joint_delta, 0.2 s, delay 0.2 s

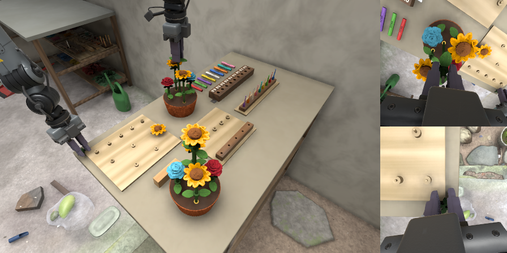R joints 3 48 -84 64 4 -5 46, 165 -367 25, 22 19 -96, 64 -77 0, 17. L joints 1 25 -101 112 54 -85 94, 40 29 246, 0 0 -100, 75 -66 0, 17. Torso joints 783. Base. Camera 723 -150 601, -67 22 -71, 32 95 -2

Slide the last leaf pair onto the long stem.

R501496500494499501500500 L484500519492493511490494 B500500500
